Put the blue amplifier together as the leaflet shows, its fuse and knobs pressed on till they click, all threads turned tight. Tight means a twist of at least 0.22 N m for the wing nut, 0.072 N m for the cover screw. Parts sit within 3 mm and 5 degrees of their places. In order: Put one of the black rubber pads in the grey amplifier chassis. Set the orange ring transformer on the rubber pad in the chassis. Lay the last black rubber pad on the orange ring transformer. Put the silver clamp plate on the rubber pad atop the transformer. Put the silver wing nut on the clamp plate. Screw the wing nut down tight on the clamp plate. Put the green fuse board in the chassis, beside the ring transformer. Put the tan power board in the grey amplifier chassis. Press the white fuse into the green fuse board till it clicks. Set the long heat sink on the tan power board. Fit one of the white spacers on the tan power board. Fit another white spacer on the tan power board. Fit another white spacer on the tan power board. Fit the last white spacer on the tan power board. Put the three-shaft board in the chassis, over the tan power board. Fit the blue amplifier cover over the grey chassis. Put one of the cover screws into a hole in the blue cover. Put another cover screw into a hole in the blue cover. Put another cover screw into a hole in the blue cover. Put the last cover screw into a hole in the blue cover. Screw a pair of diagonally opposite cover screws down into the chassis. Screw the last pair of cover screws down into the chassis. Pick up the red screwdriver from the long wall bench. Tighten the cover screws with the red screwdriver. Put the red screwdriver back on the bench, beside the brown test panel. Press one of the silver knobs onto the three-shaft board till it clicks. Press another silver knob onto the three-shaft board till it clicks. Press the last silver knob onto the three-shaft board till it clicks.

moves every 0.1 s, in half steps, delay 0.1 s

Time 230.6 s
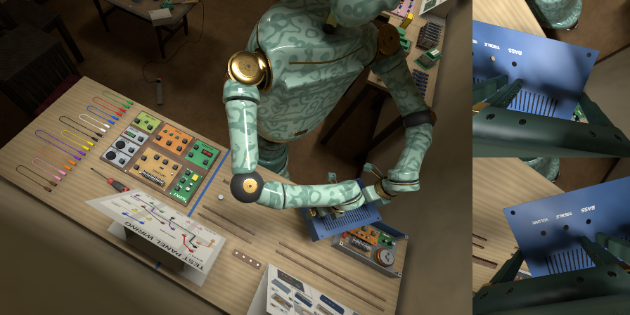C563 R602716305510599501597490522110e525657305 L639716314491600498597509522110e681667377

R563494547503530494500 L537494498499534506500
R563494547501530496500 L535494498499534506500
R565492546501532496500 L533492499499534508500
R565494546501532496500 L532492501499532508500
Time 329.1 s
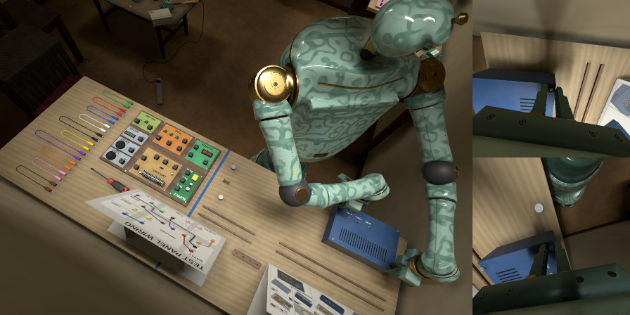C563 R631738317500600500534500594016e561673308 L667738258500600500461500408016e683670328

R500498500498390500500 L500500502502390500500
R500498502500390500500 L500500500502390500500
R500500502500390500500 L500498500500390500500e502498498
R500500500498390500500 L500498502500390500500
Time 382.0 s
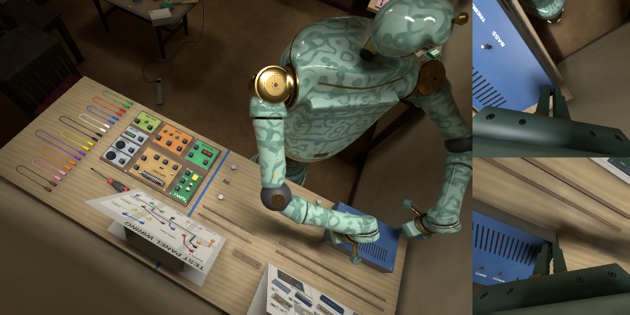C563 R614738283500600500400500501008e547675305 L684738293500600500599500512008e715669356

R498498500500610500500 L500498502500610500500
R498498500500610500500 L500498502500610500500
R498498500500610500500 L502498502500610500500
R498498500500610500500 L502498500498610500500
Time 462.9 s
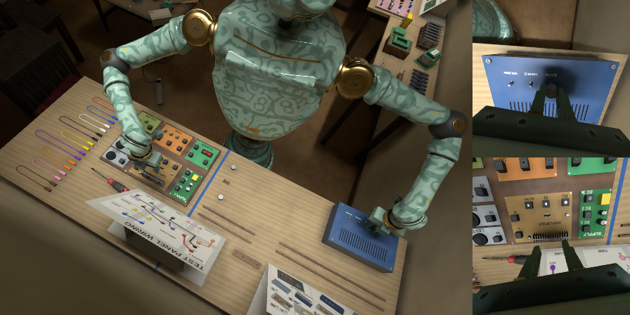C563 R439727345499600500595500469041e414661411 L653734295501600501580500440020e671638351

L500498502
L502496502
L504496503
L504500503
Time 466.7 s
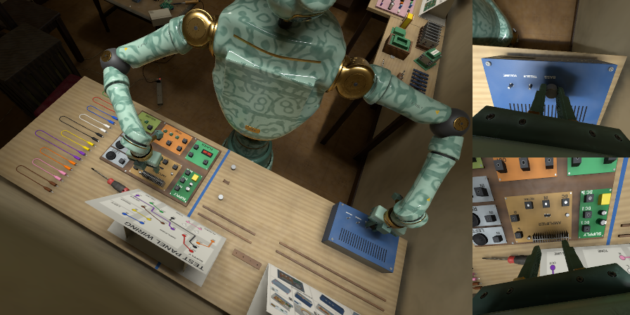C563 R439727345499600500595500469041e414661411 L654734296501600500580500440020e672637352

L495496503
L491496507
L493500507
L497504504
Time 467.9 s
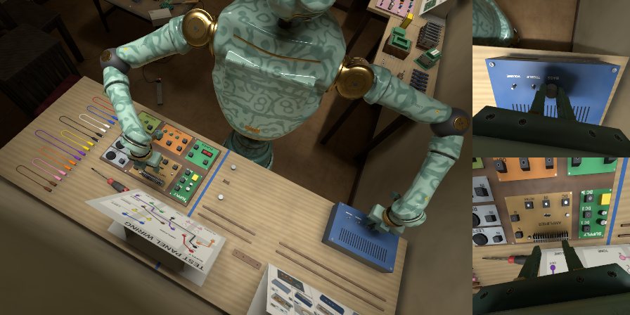C563 R439727345500600500595500469041e414661411 L653734297501600500580500440020e672637352

L502498500
L504496499
L506496499
L502500500
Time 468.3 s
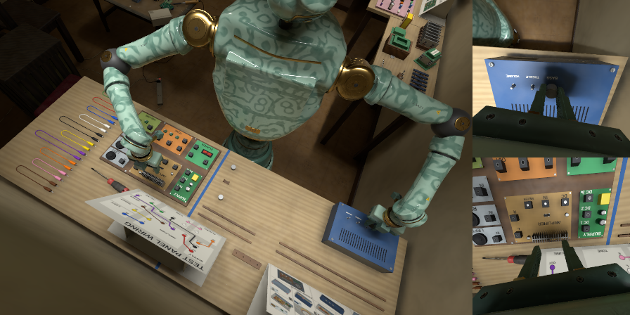C563 R439727345499600500595501469041e414661411 L654734297501600501580500440020e672636352

L500504500
L500506500
L502506500
L502510500
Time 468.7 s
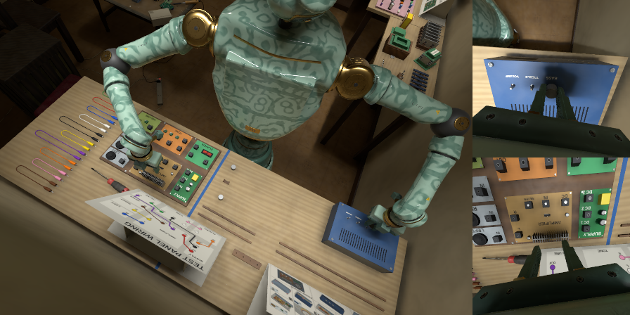C563 R439727345499600500595501469041e414661411 L654734297501600501580500440020e672637352

hold
L502512500
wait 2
L502498500
L502484500
L498468498
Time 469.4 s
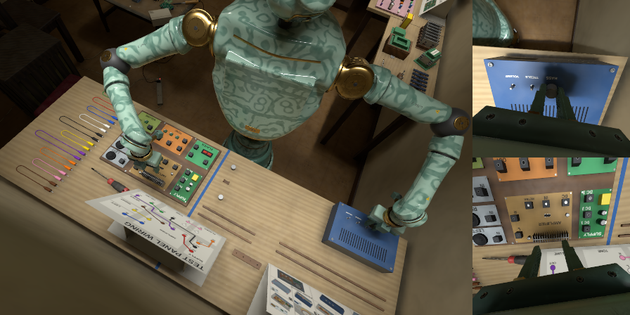C563 R439727345499600500595501469041e414661411 L654734297501600501580500440020e672636352

L496460497
L498472498
hold
hold
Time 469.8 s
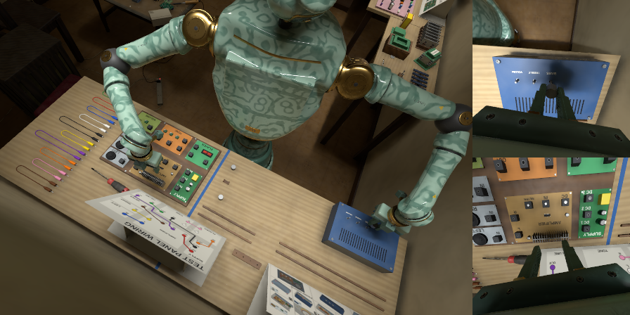C563 R439727345499600500595501469041e414661411 L654728296501600501580500440020e673633353

hold
L500508500
L500518500
L500524500
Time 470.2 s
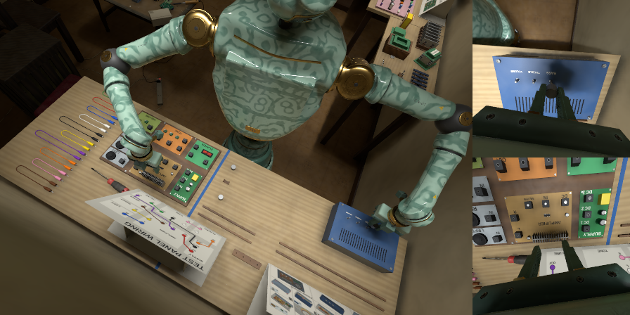C563 R439727345499600500595501469041e414661411 L654729296501600501580500440020e672635353

L500520500
L500512500
hold
hold
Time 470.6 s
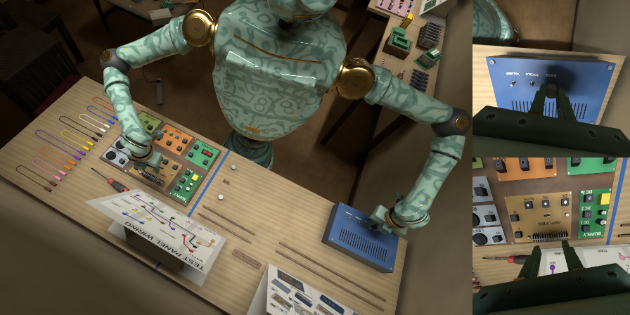C563 R439727345499600500595501469041e414661411 L654733296501600501580500440020e672636352

L500498502
hold
hold
L500502500
L500504500
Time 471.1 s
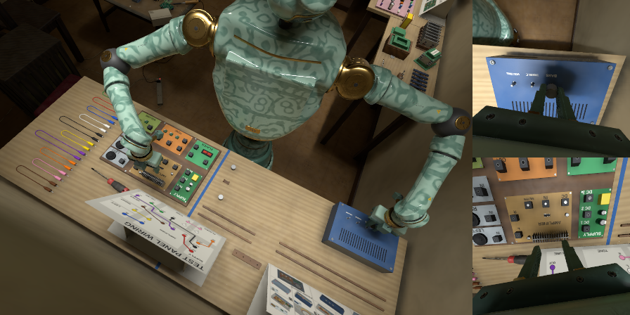C563 R439727345499600500595501469041e414661411 L654733296501600501580500440020e672636352

L500506500
L500506502
L500506502
L502506500
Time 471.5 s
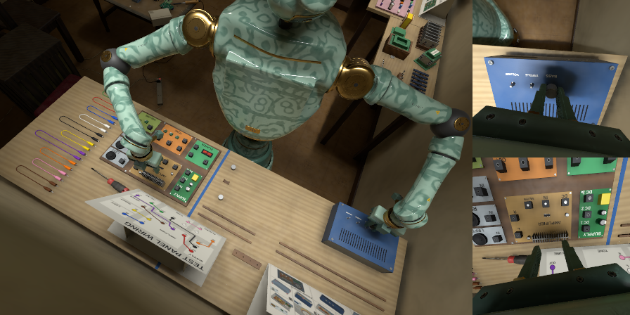C563 R439727345499600500595501469041e414661411 L654734296501600501580500440020e672637352

L502504500
L500504500
L500506500
hold
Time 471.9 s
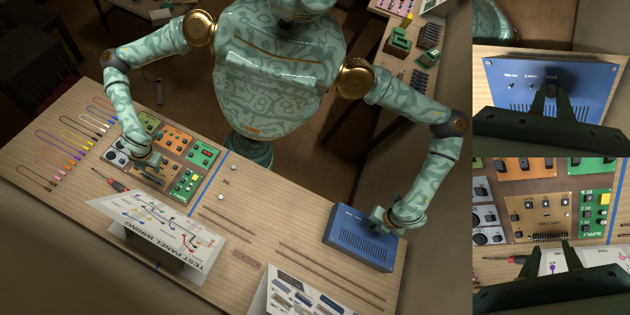C563 R439727345499600500595501469041e414661411 L654735296501600501580500440020e671638352

hold
hold
L500502502
L500506502
L500508500
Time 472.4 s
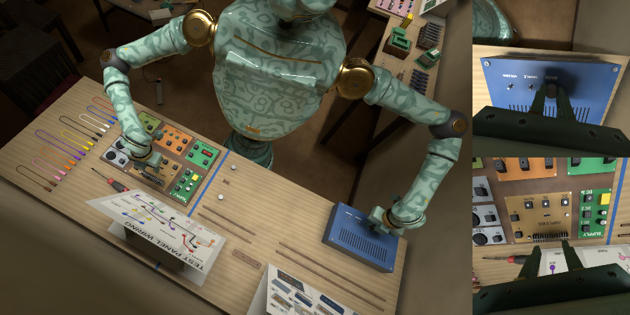C563 R439727345499600500595501469041e414661411 L654736296501600501580500440020e671639351

L500508500
L500508502
L500510502
L502514502500500500500
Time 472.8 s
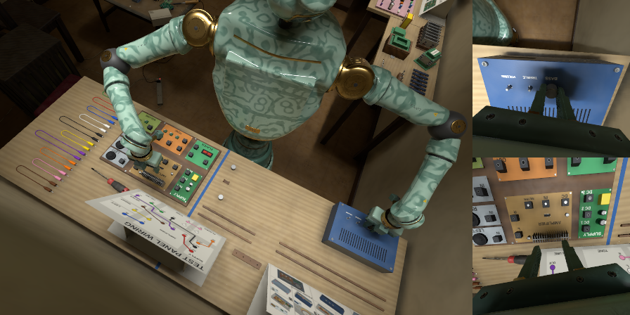C563 R439727345499600500595501469041e414661411 L654737296501600500580500440020e671639351

L502516502
hold
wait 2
L502506502
L500498502
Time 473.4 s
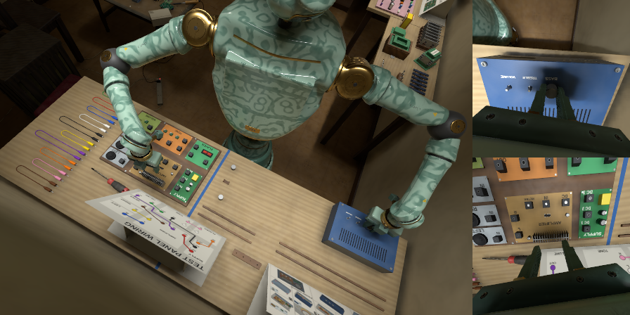C563 R439727345500600500595500469041e414661411 L654737296501600500580499440020e671639351

L500494502
L500492502
hold
hold
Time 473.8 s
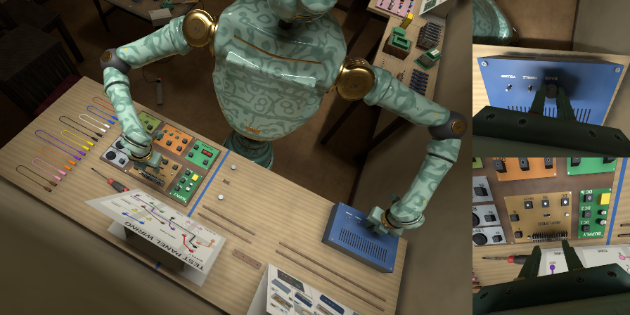C563 R439727344499600500595501469041e414661411 L654737296501600500580500440020e671639351

L502492502500500500514
hold
L500494502
hold
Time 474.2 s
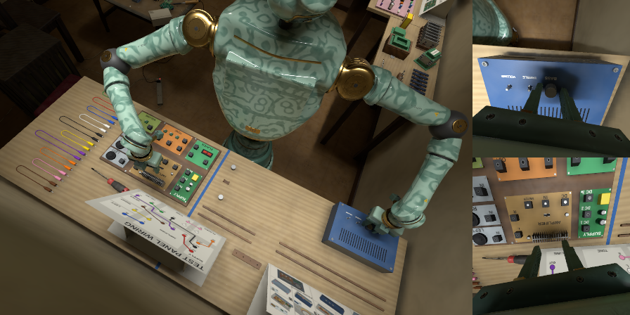C563 R439727345499600500595501469041e414661411 L654736296501600500580499440034e671638352

hold
hold
L498486502
L494464501500502500500
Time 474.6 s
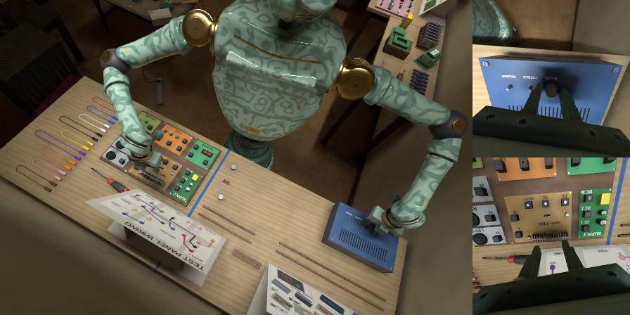C563 R439727345499600500595501469041e414661411 L654736296501600500580500440034e672638352

L475452506500504500500
L439460514500506500500
L411476519502510500500
L399490521502510500500
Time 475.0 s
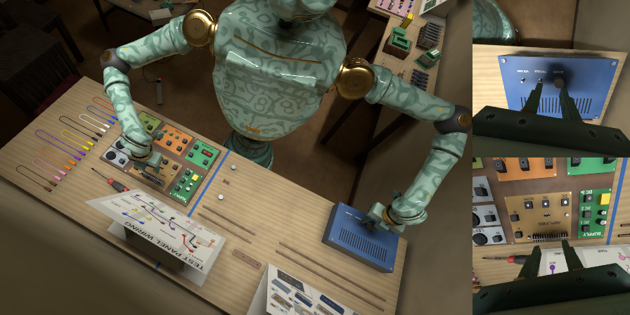C563 R439727345499600500595501469041e414661411 L645728298501600500578499437034e672635352

L397498521500510500500
L397502523500510500500e484538475
L394504525502510500500
L395502523502510500500
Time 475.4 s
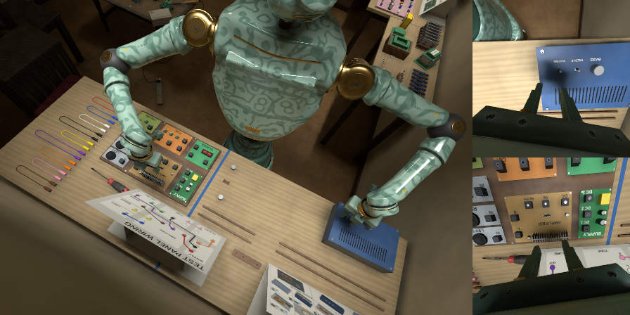C563 R439727345499600500595501469041e414661411 L623727302501600500573499432034e669643347

L397504523500510500500
L397502523500510500500
L395502523502510502500
L395502523502510502500
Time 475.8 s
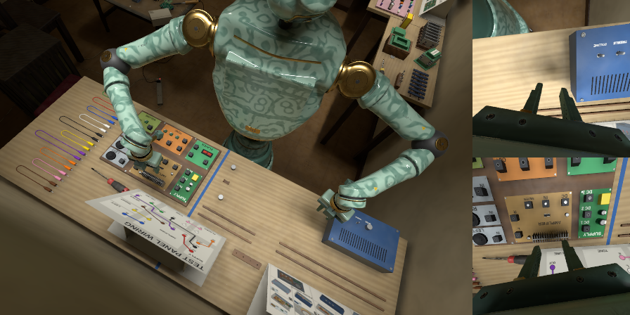C563 R439727345499600500595501469041e414661411 L600728307501600500568499426034e660656339

L397502523500510500500
L397502523500508500500
L396504525500508500500
L394502525500510500500
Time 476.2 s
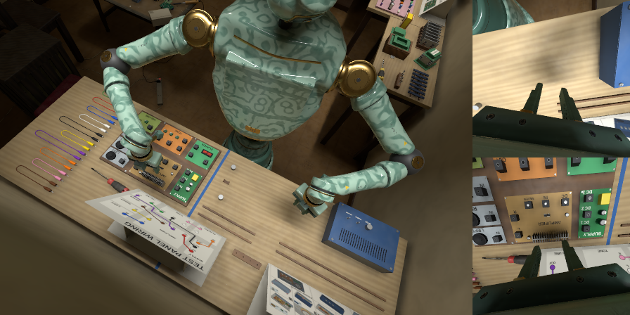C563 R439727345499600500595501469041e414661411 L578728312501600500563500422034e644667330

L395502523500510500500
L397502523500510500500
L397502523500510502500
L397500523500510502500
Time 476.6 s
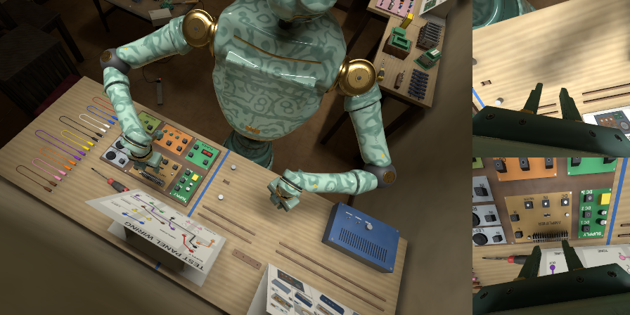C563 R439727345499600500595501469041e414661411 L555729317501600500556500417034e624674322

L397500523500510502500
L395502523500510500500
L397502523500510500500e396514501
L397504523500510502500
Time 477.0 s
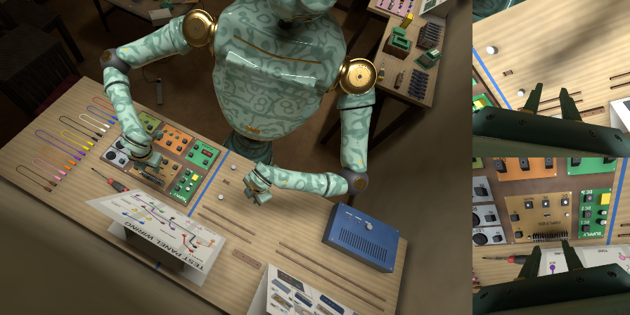C563 R439727345499600500595501469041e414661411 L532730321502600500550499413034e601677320

L403518522500510502500
L413540520500510502500
L435562515500508502500
L462576508500508502500
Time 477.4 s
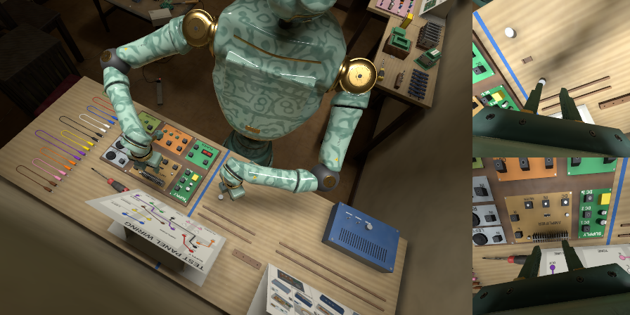C563 R439727345499600500595501469041e414661411 L512736326502600500544500410034e583680325

L485574504500508502500
L498560502
L502538500499502504500
L504516499500502502500
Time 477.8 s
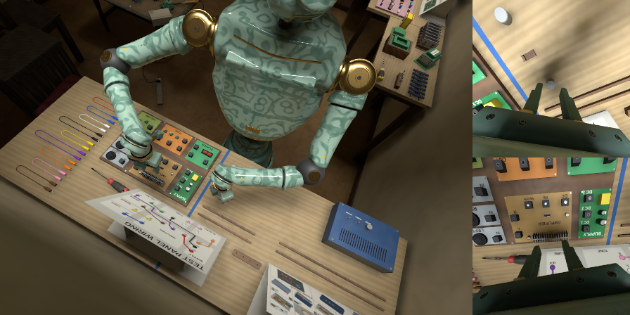C563 R439727345499600500595501469041e414661411 L509750327502600501540500408034e580685330

hold
L502500500
hold
hold
L498514502498500502500
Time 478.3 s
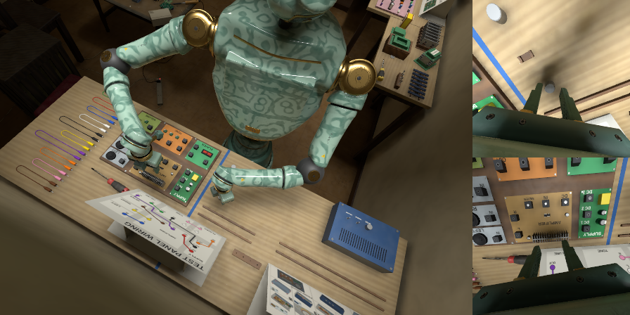C563 R439727345499600500595501469041e414661411 L509751326501600501539500408034e580685330

L493528503
L495528503
L498518500
L500508500
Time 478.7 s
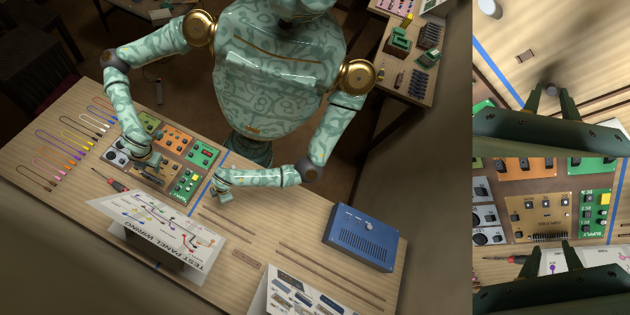C563 R439727345499600500595501469041e414661411 L508756327500600500539500408034e579686333

hold
hold
hold
L500500500500500500466
hold
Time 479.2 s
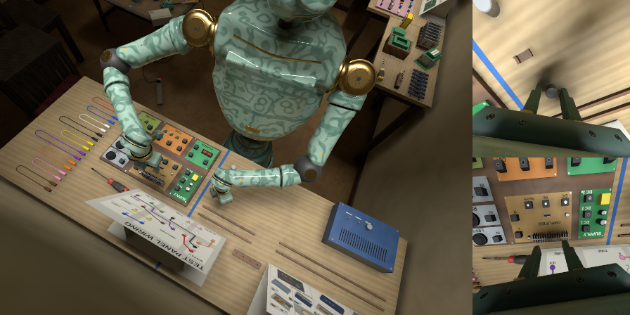C563 R439727345499600500595501469041e414661411 L508756327500600500539500408034e579687333

hold
hold
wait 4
L502492502
L502482502
